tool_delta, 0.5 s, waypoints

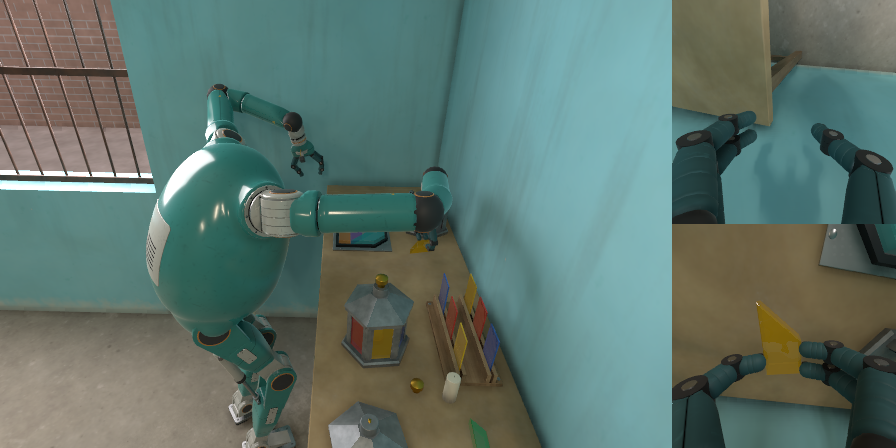R 301 752 1098, 1 100 1, -18 -1 98, 32, tips 0 -26 130, 12 22 131, -12 23 130. L -90 695 1518, 25 94 24, -97 25 4, 60, tips 0 39 145, 12 -38 147, -12 -38 147. Base. Camera 1627, 1 53 85, 100 -2 0

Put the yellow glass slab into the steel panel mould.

R571538482500500417485t500508496i500493497m500493497 L500500500500500500499t500500500i500500500m500500500 B500500500
